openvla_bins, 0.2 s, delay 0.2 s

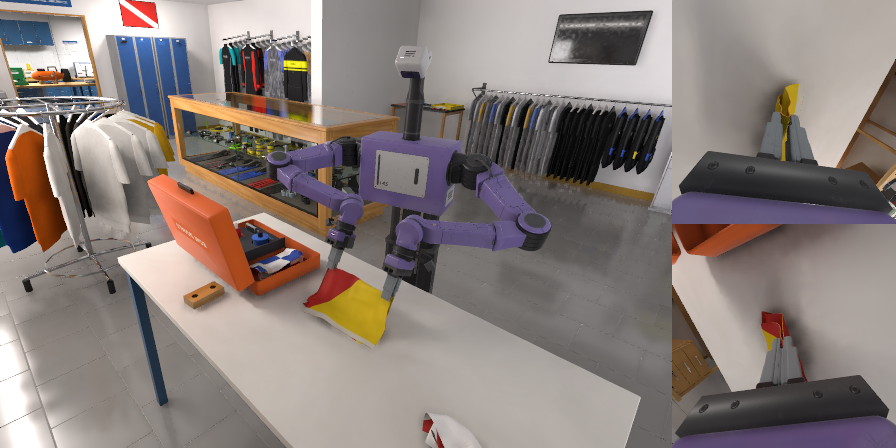R -14 141 1285, -32 94 10, 63 14 76, 3. L 156 214 1131, -32 94 10, -63 -14 -76, 12. Base. Camera 776, 2 -91 -41

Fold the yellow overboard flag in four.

140 138 146 129 129 127 8 140 138 146 128 128 128 18 128 128 128
